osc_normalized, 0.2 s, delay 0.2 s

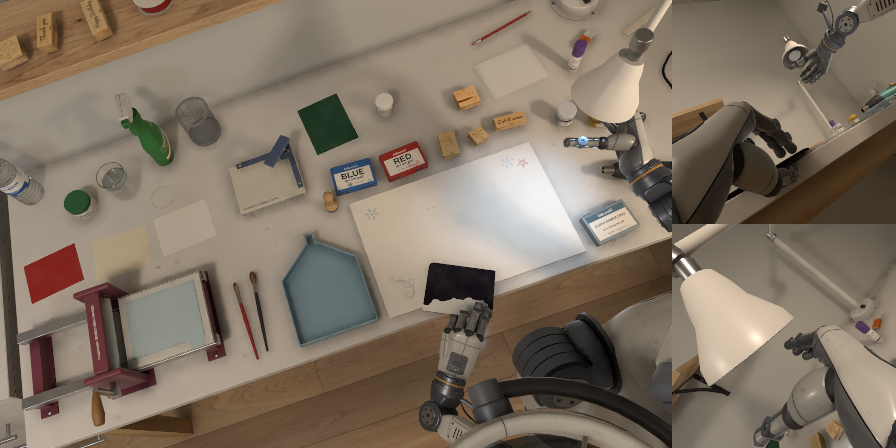R 449 -76 271, 67 74 9, 74 -67 3, 96, tips 15 -12 123, 21 106 124, 4 106 125, -13 107 122, -28 104 102. L 224 179 9, 72 -59 -38, -29 24 -93, 12, tips 16 -32 124, 24 -57 125, 6 -60 125, -10 -40 66, -22 -39 60. Camera 19 380 1171, 39 1 -92, -30 -94 -14

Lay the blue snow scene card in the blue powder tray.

[0.000, 0.000, 0.000, 0.000, 0.000, 0.000, -1.00, 0.000, 0.000, 0.000, 0.000, 0.000, 0.000, 0.000, 0.000, 0.000, 0.000, 0.000, 0.000, 0.000, 0.000, 0.000, 0.000, 0.000, 0.000, 0.000, 0.000, 0.000, 0.99, 0.006, -0.019, 0.000, 0.001, 0.010, -0.002, 0.000, 0.022, 0.000, 0.000, 0.000, 0.000, 0.000, 0.000, 0.000]
